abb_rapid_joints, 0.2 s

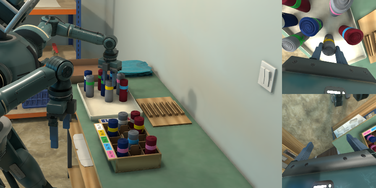R joints 113 74 -90 126 -71 104 -126, 329 -297 281, 0 0 -100, 0 100 0, 110. L joints 84 99 -95 99 89 -79 -113, 317 560 104, 1 0 -100, 92 -38 1, 40. Torso joints 372. Base. Camera 669 -1400 921, -9 91 -40, 99 12 6
T_ROB_R: MoveAbsJ [113.4,74.1,-89.9,126.1,-71.0,104.2,-125.6], vmax, fine, tool0;
T_ROB_R: g_MoveTo 110.0;
T_ROB_L: MoveAbsJ [84.0,99.0,-94.8,98.6,89.3,-78.9,-113.0], vmax, fine, tool0;
T_ROB_L: g_MoveTo 40.4;
Set_torso [372.1];
Set_base [0.0,0.0,0.0];

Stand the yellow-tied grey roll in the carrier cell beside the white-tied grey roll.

T_ROB_R: MoveAbsJ [113.4,74.2,-89.9,126.1,-71.0,104.2,-125.6], vmax, fine, tool0;
T_ROB_L: MoveAbsJ [84.8,99.3,-92.6,99.3,89.5,-81.8,-112.6], vmax, fine, tool0;
T_ROB_L: g_MoveTo 31.6;
Set_base [0.0,0.1,0.0];
